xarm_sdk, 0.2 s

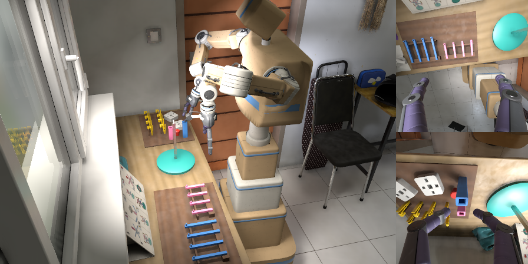R 353 -292 147, 42 4 -91, -11 99 0, 44, tips 0 -31 146, 0 30 146. L 306 239 352, 0 0 -100, 0 -100 0, 126, tips 0 75 146, 0 -74 147. Base. Camera 488 1362 1177, -10 -82 -57, -99 13 -1
right.set_servo_cartesian([352.8, -292.5, 147.5, -179.8, 25.0, -173.6])
right.set_gripper_position(297)
right.move_thumb(0.0, -30.9, 146.1)
right.move_index(0.0, 29.8, 146.3)
left.set_servo_cartesian([305.5, 238.6, 351.6, 180.0, 0.0, 0.0])
left.set_gripper_position(850)
left.move_thumb(0.0, 74.6, 146.0)
left.move_index(0.0, -74.1, 146.5)
base.move(0.0, 0.0, 0.0)

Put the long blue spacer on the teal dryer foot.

right.set_servo_cartesian([352.4, -292.6, 142.1, -179.8, 25.0, -173.1])
right.set_gripper_position(302)
right.move_thumb(0.0, -31.0, 145.5)
right.move_index(0.0, 30.5, 146.3)
left.set_servo_cartesian([305.7, 238.5, 351.6, 179.9, -0.1, -0.1])
